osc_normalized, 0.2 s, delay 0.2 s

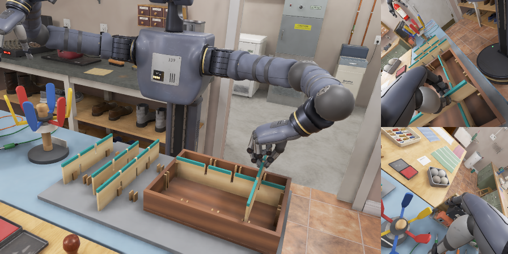R 551 -284 303, 0 0 -100, 100 0 0, 96, tips 15 -12 123, 21 106 124, 4 106 125, -13 107 122, -28 104 102. L 509 450 143, -7 -5 -100, 6 100 -5, 0, tips 14 -39 124, 22 -54 125, 7 -54 126, -10 -43 55, -22 -42 50. Camera 1167 475 513, -86 -29 -42, -35 93 7

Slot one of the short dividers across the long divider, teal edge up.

[0.000, 0.000, 0.000, 0.000, 0.000, 0.000, -1.00, 0.000, 0.000, 0.000, 0.000, 0.000, 0.000, 0.000, 0.000, 0.000, 0.000, 0.000, 0.000, 0.000, 0.000, 0.000, -0.012, -0.004, -0.032, -0.006, -0.074, -0.001, 1.00, 0.000, 0.000, 0.000, 0.000, 0.000, 0.000, 0.000, 0.000, 0.000, 0.000, 0.000, 0.000, 0.000, 0.000, 0.000]
